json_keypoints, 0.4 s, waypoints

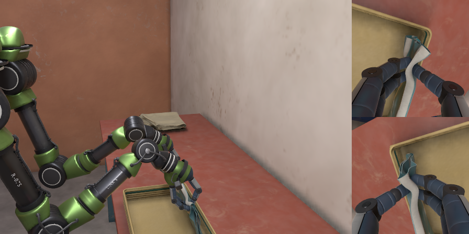R 620 -124 949, 32 -4 -95, -93 16 -32, 0, tips 0 -7 142, 12 10 145, -12 8 145. L 618 136 948, 32 4 -95, 93 18 32, 0, tips 0 9 145, 12 -6 147, -12 -5 148. Base. Camera 332 -1122 1539, 23 93 -28, 97 -24 0
{"right": {"points": [581.7, -119.7, 1062.3, 629.2, -126.0, 951.8, 610.5, -122.8, 945.4], "thumb": [0.0, -6.7, 142.1], "index": [11.5, 9.5, 145.4], "middle": [-11.5, 8.0, 144.6]}, "left": {"points": [579.7, 131.3, 1061.7, 627.2, 137.9, 951.2, 608.6, 134.3, 944.8], "thumb": [0.0, 9.1, 145.2], "index": [11.5, -6.0, 147.0], "middle": [-11.5, -4.7, 147.6]}, "base": [0.0, 0.0, 0.000]}

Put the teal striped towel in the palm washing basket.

{"right": {"points": [547.5, -118.3, 1045.3, 605.1, -126.3, 939.9, 587.2, -123.2, 931.7], "thumb": [0.0, 9.2, 133.5], "index": [11.5, -5.6, 138.1], "middle": [-11.5, -5.5, 138.2]}, "left": {"points": [546.1, 129.6, 1044.3, 603.5, 137.8, 938.8, 585.6, 134.4, 930.6], "thumb": [0.0, -15.1, 131.4], "index": [11.5, 13.4, 137.1], "middle": [-11.5, 15.6, 136.8]}, "base": [0.0, -0.6, 0.000]}
